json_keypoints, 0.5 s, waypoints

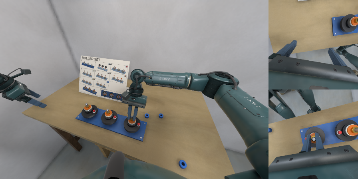R 380 -44 106, -37 21 -90, 46 89 1, 15. L 537 438 147, 23 -25 -94, -74 -68 0, 110. Base. Camera 114 -14 491, 78 -12 -61, -16 -99 0
{"right": {"points": [425.1, -68.6, 214.0, 372.1, -59.5, 105.3, 388.3, -28.1, 105.8]}, "left": {"points": [508.8, 467.6, 259.9, 488.8, 393.9, 146.9, 584.4, 481.7, 147.2]}, "base": [0.0, 0.0, 0.000]}

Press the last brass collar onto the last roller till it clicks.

{"right": {"points": [424.2, -65.9, 201.8, 370.5, -57.2, 93.4, 386.6, -25.8, 93.7]}, "left": {"points": [508.8, 468.4, 260.6, 488.2, 394.4, 147.9, 583.9, 482.2, 147.6]}, "base": [0.2, 0.3, 0.000]}
